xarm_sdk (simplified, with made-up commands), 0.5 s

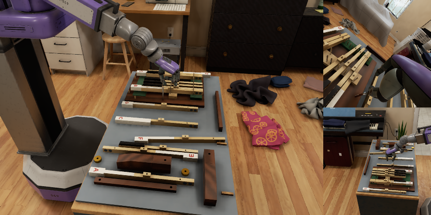R 631 -110 120, 1 0 -100, 100 0 1, 14, tips 15 24 122, 15 71 123, 6 37 87, -8 31 78, -18 32 70. Base. Camera 697 -986 663, -9 79 -61, 99 12 0
arm.set_servo_cartesian([631.0, -110.2, 120.4, 179.5, 0.3, 90.1])
arm.set_gripper_position(132)
arm.move_thumb(15.3, 24.3, 122.4)
arm.move_index(15.2, 71.0, 123.2)
arm.move_middle(6.2, 36.5, 86.5)
arm.move_ring(-8.4, 31.3, 78.4)
arm.move_little(-18.2, 32.3, 70.3)
base.move(0.0, 0.0, 0.0)

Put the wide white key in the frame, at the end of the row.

arm.set_servo_cartesian([614.2, -239.5, 113.7, 179.6, 0.3, 90.1])
arm.set_gripper_position(127)
arm.move_thumb(15.2, 23.7, 122.3)
arm.move_index(15.1, 71.2, 123.3)
arm.move_middle(6.3, 36.7, 86.6)
arm.move_ring(-8.4, 31.2, 78.1)
arm.move_little(-18.0, 32.5, 70.8)
base.move(0.0, 0.1, 0.0)
